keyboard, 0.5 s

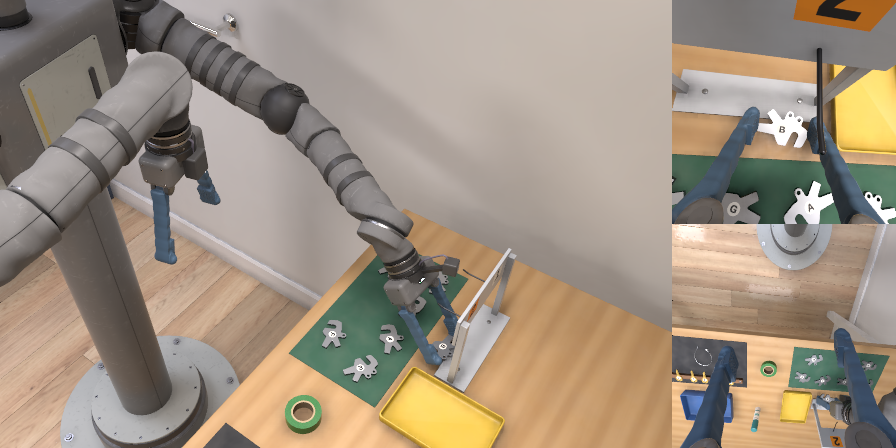R -223 673 686, 0 100 0, 34 0 94, 124. L 208 944 656, 46 79 -40, -63 -2 -77, 64. Camera 965, 1 70 72, 100 -1 0

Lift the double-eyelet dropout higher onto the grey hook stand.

L> a33 r32 w4 k18 e14 l4 x5
